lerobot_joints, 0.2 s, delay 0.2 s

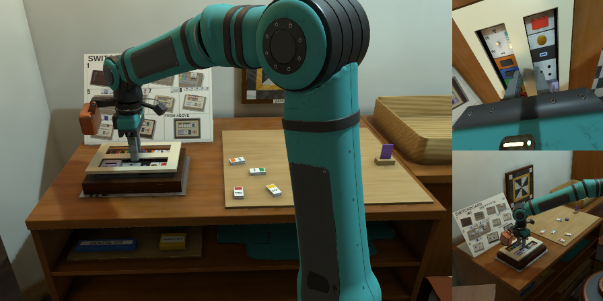R joints -50 7 103 0 70 -49, 482 499 854, 0 0 -100, -99 -15 0, 27. Camera -379 145 1318, 88 11 -46, 12 -99 -1
{"j1.pos": -49.9, "j2.pos": 7.1, "j3.pos": 102.8, "j4.pos": -0.3, "j5.pos": 69.9, "j6.pos": -48.6, "grip.pos": 24}

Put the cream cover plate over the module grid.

{"j1.pos": -49.7, "j2.pos": 7.1, "j3.pos": 103.5, "j4.pos": -0.3, "j5.pos": 69.1, "j6.pos": -48.8, "grip.pos": 0}
